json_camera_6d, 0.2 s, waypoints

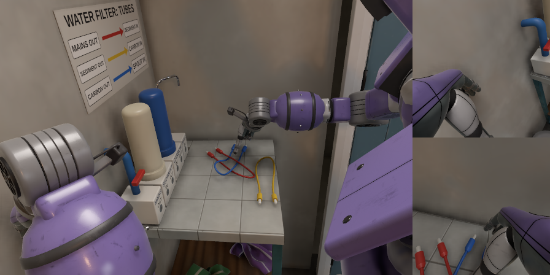R 122 19 1010, -28 78 55, 29 -48 83, 70, tips 15 -11 123, 15 105 124, 6 43 75, -10 40 66. L -222 170 437, 10 87 47, 84 18 -51, 96, tips 15 12 123, 21 -106 124, 4 -106 125, -13 -107 122. Base. Camera 555, -10 -87 -48
{"right": {"position": [0.122, 0.019, 1.010], "rotation": [-0.914, -0.394, 0.094, 0.292, -0.481, 0.827], "gripper": 0.070, "thumb": [0.015, -0.011, 0.123], "index": [0.015, 0.105, 0.124], "middle": [0.006, 0.043, 0.075], "ring": [-0.010, 0.040, 0.066]}, "left": {"position": [-0.222, 0.170, 0.437], "rotation": [0.536, -0.451, 0.714, 0.838, 0.181, -0.515], "gripper": 0.096, "thumb": [0.015, 0.012, 0.123], "index": [0.021, -0.106, 0.124], "middle": [0.004, -0.106, 0.125], "ring": [-0.013, -0.107, 0.122]}, "base": [0.000, 0.000, 0.000]}

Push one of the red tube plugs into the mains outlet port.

{"right": {"position": [0.090, 0.030, 1.008], "rotation": [-0.858, -0.466, 0.216, 0.445, -0.465, 0.765], "gripper": 0.054, "thumb": [0.015, 0.001, 0.124], "index": [0.015, 0.094, 0.125], "middle": [0.006, 0.043, 0.075], "ring": [-0.010, 0.041, 0.066]}, "left": {"position": [-0.223, 0.171, 0.438], "rotation": [0.535, -0.452, 0.714, 0.838, 0.180, -0.515], "gripper": 0.096, "thumb": [0.015, 0.012, 0.123], "index": [0.021, -0.106, 0.124], "middle": [0.004, -0.106, 0.125], "ring": [-0.013, -0.107, 0.122]}, "base": [0.000, 0.000, 0.000]}
